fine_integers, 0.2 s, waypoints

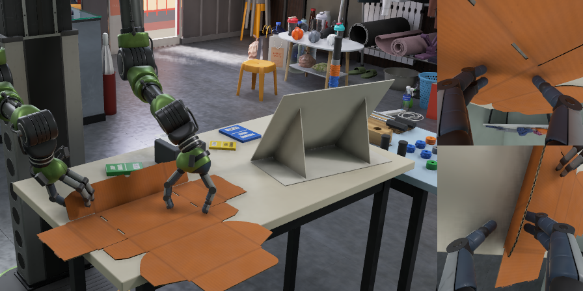R 447 -153 835, 31 50 -81, 76 38 53, 45, tips 0 -31 145, 12 30 146, -12 31 147. L 601 78 822, 24 -33 -91, 74 68 -5, 76, tips 0 47 145, 12 -46 146, -12 -46 147. Base. Camera 1690 -741 1555, -71 60 -38, 63 77 3
44692,-15343,83541,14378,25818,9640,4458,0,-3134,14540,1152,3018,14644,-1151,3050,14661,60050,7777,82197,10968,25326,-3003,7597,0,4703,14531,1151,-4643,14641,-1152,-4566,14670,0,0,0

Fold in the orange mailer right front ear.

46169,-15907,84041,12808,26330,9593,4414,0,-3090,14570,1151,2948,14634,-1151,2995,14652,60007,7836,81169,10985,25375,-3004,7615,0,4888,14583,1152,-4301,14709,-1151,-4509,14680,2,-3,-2
